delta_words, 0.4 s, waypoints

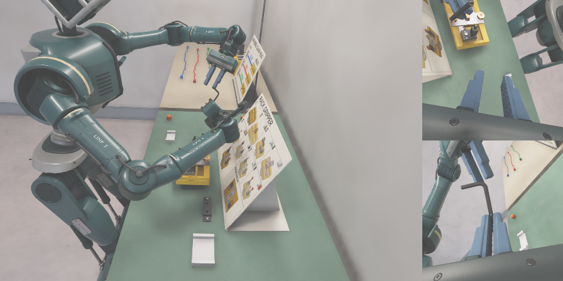R 21 465 981, -23 10 97, 69 71 10, 4. L 18 435 1112, -43 78 -46, -86 -20 47, 26. Base. Camera 705, 2 53 85, 100 -5 0

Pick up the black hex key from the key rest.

R right 0 tipaway 0 close 4 L right 29 up 13 near 34 tipnear 18 cw 17 tipright 8 B500500500
